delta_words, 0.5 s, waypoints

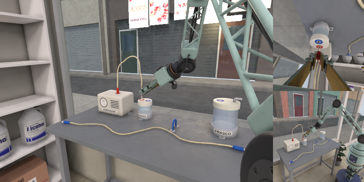R 39 266 1041, -63 57 53, -65 0 -76, 16. Base. Camera 435, -1 24 97, 100 3 0

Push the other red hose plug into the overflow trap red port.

R left 1 down 11 tipnear 1 close 16
